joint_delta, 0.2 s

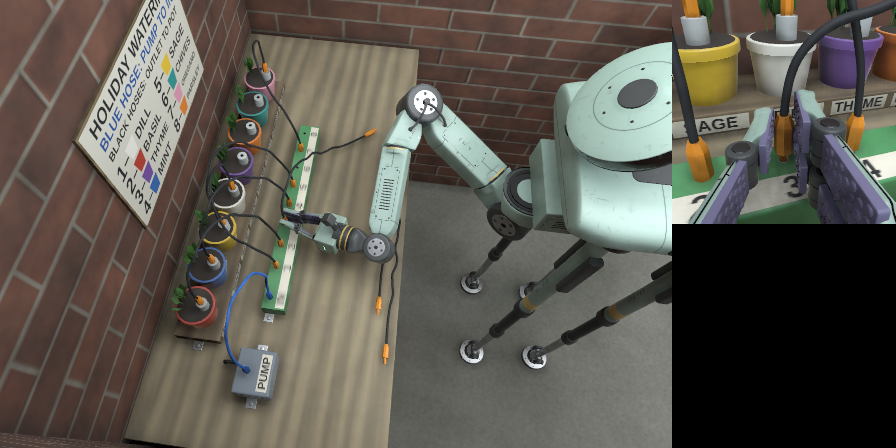R joints 38 115 -98 129 -152 98 112, 796 92 78, 95 -27 -15, -28 -96 1, 14. Torso joints 491. Base. Camera 601 621 1131, 6 -45 -89, -99 -13 0

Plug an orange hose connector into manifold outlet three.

R494490484500490503506486 B500500500
